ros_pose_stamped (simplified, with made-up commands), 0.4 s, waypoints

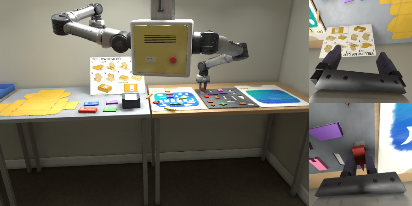R 549 -231 45, 0 0 -100, -26 97 0, 25. L 366 515 446, 0 0 -100, 0 100 0, 94. Base. Camera -1267 -189 613, 92 17 -36, 18 -98 -1
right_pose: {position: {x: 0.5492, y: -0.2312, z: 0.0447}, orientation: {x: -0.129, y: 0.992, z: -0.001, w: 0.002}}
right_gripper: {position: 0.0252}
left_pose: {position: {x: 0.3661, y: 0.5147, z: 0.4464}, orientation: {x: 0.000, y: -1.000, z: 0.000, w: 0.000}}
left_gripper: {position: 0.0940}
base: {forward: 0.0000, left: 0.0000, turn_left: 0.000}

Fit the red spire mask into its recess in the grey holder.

right_pose: {position: {x: 0.5495, y: -0.2303, z: 0.0377}, orientation: {x: -0.130, y: 0.991, z: -0.001, w: 0.003}}
right_gripper: {position: 0.0194}
left_pose: {position: {x: 0.3659, y: 0.5147, z: 0.4467}, orientation: {x: 0.000, y: -1.000, z: 0.000, w: 0.000}}
base: {forward: 0.0001, left: 0.0000, turn_left: 0.000}
